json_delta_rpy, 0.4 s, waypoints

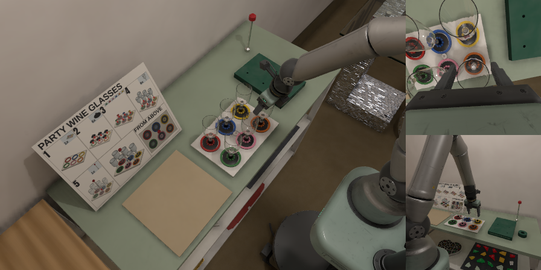R 490 -62 129, 27 -4 -96, -14 -99 0, 72. Camera 232 568 976, 35 -40 -85, -76 -65 -1

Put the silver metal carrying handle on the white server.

{"arm": {"position": {"x": 0.7, "y": -1.0, "z": 29.9}}}
